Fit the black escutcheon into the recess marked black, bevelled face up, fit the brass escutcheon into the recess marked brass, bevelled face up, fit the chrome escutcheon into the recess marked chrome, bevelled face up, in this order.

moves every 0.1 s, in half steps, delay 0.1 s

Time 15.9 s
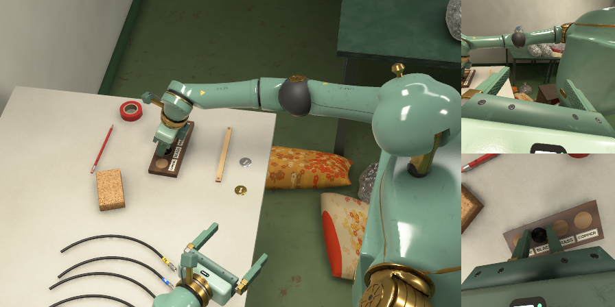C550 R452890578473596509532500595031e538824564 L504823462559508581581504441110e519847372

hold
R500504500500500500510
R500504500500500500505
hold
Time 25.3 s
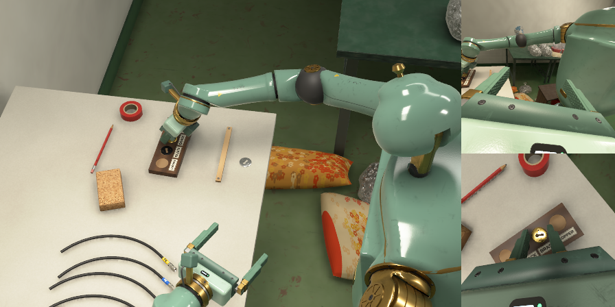C550 R455890589462589525555500584036e548827576 L504823462559508581581504441110e520847372

hold
R503490499
R509476496500498500508
R530458488499494502500
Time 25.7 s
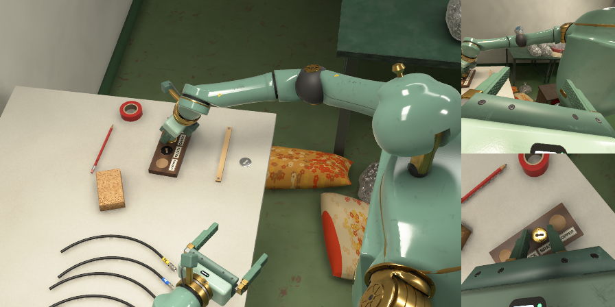C550 R455889589462589525555500584036e548827576 L504823462559508581581504441110e520847372

R557456478499492502500
R580468470500490500500
R596484463500492500500
R602494460500492500500
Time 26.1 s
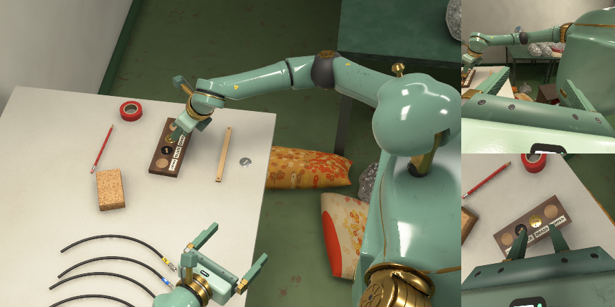C550 R468881584459588523550500587044e563824590 L504823462559508581581504441110e520847372

R602498460500492500500
R602504460501492498500
R598508460499492497500
R591518463499492497500
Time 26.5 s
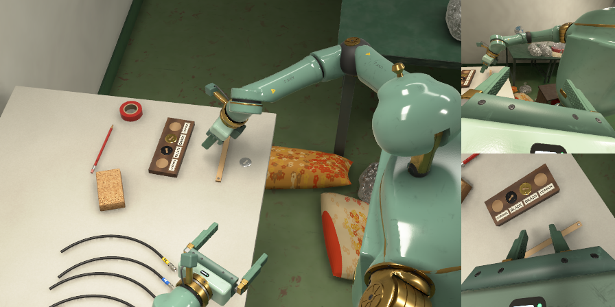C550 R486881577458588522546500589044e575823597 L504823462559508581581504441110e520847372

R581526469500492500500
R557528478500494500500
R534524485
R516514493
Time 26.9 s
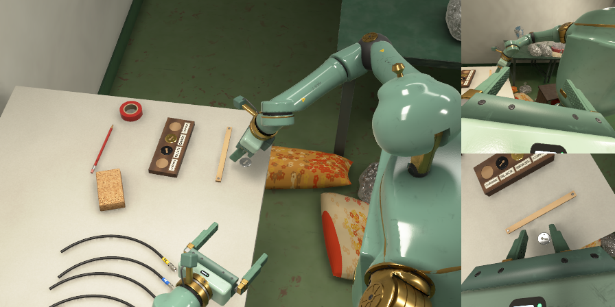C550 R503886570457588519541500591044e587823600 L504823462559508581581504441110e520847372

hold
hold
hold
hold
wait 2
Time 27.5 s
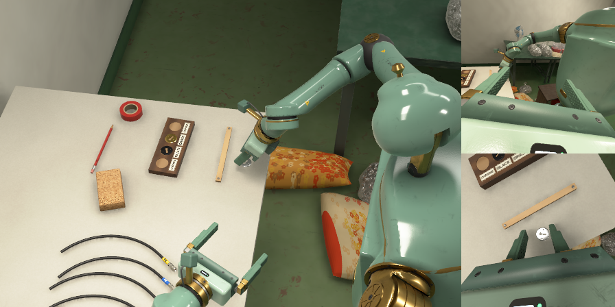C550 R504887570457588519541500591044e587823600 L504823462559508581581504441110e519847372

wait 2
R502510504500498500500
R505520508
R505526508e499498502
R502524504e490490501
R501520503e493494500
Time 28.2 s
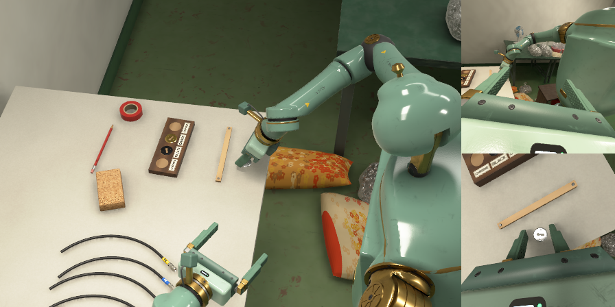C550 R505891571457588518540500592044e587823600 L504823462559508581581504441110e519847372

R502512501e494496499
R503506499
hold
hold
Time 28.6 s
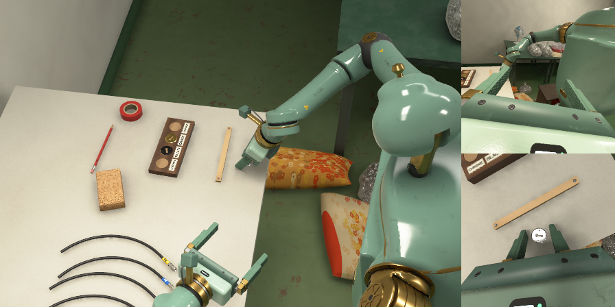C550 R505894571457588519540500592044e586822600 L504823462559508581581504441110e519847372

R501502498500500500482
hold
R501502498498500499500
hold
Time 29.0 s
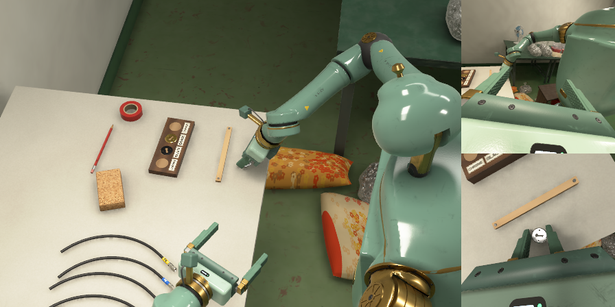C550 R505894571457588519540499592031e586822600 L504823462559508581581504441110e519847372

hold
R500502500500500500494
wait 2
R498490499498500499500
R494474499
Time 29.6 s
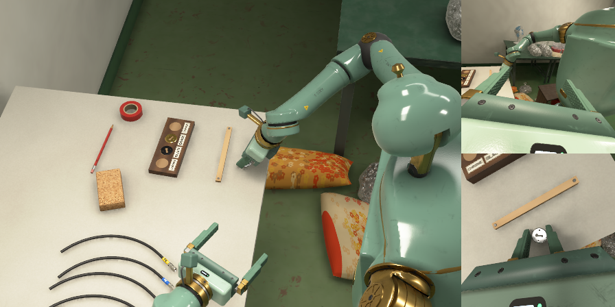C550 R505894571457588519540499592031e586822600 L504823462559508581581504441110e519847372

R477452496498500496500
R457440494495502492500
R430450489496502491500
R408470487496500491500
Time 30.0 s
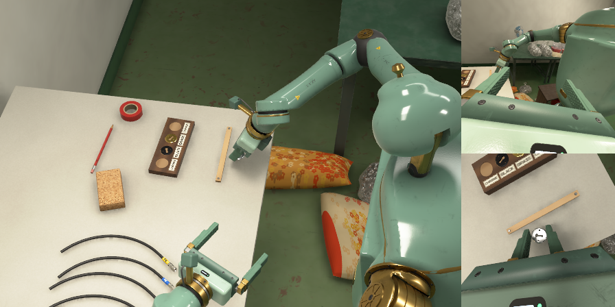C550 R498884570461590517541500591031e582820600 L504823462559508581581504441110e519847372

R397486486495500492500
R394494487497502494500
R394500487499502495500
R396508488498500496500
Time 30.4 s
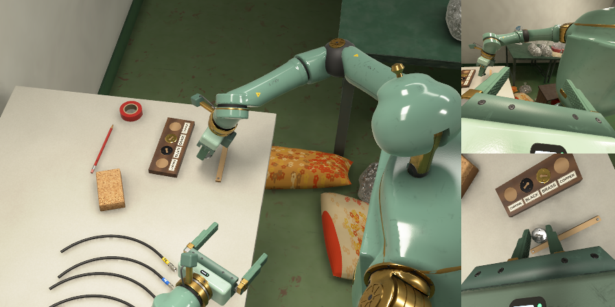C550 R477882568467593515541500591031e563820592 L504823462559508581581504441110e519847372

R405516488496500495500
R416524490497500494500
R440526492
R463522497500502500500
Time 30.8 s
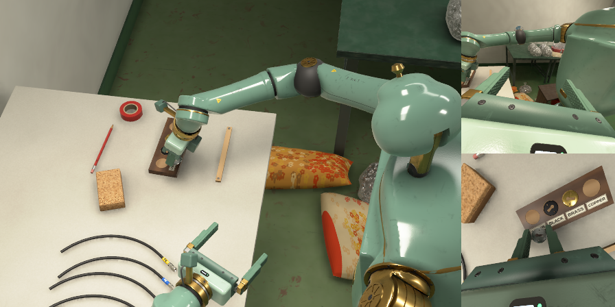C550 R458885565472595513541500591031e546821577 L504823462559508581581504441110e519847372

R486512501
hold
hold
R502500501
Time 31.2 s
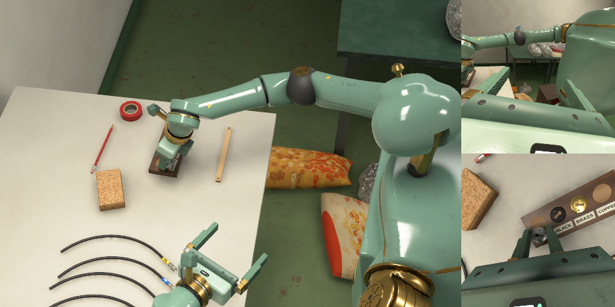C550 R455888565472595513542500591031e541823570 L504823462559508581581504441110e519847372

hold
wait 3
R492502505
R483504509
R480504511
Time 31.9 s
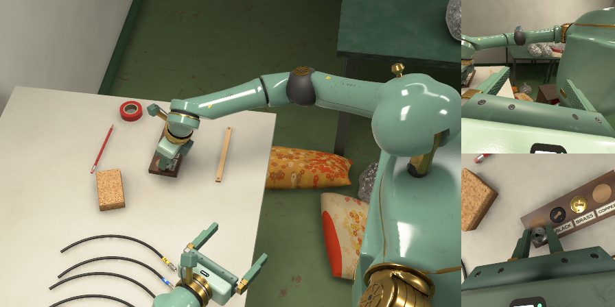C550 R454888565472595513542500591031e541823570 L504823462559508581581504441110e519847372

R483506509
R490506506
R495506504
R496504502
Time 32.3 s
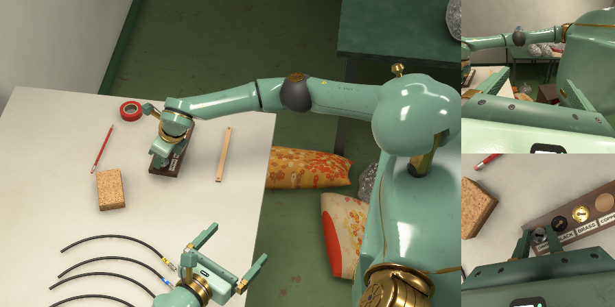C550 R451889567472595513542500591031e538823565 L504823462559508581581504441110e519847372

hold
R497500501
R497502501
hold
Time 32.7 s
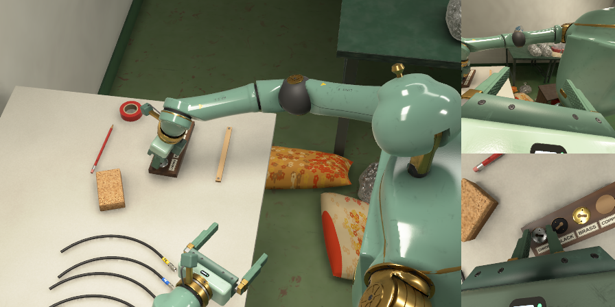C550 R450890568472595513542500591031e537823564 L504823462559508581581504441110e519847372

R499504502
hold
R500506500
hold
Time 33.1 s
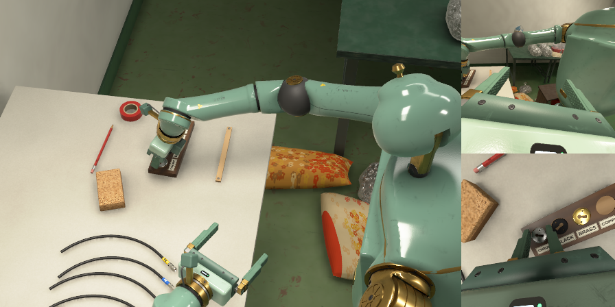C550 R450890568472595513542500591031e536823563 L504823462559508581581504441110e519847372

hold
R500506500498500499510
R500506500498500499505
R502506501
hold
